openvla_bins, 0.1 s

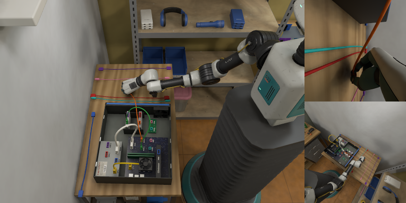R -160 -70 1541, -40 1 92, -81 47 -36, 0, tips 11 38 124, 16 54 125, 6 44 64, -10 41 57, -22 41 52. Base. Camera 1215, 0 -59 -81

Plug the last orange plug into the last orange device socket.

128 126 121 124 132 127 0 128 128 128 128 128 128 128 128 128 128 128 128 128 128 128 128 128 128
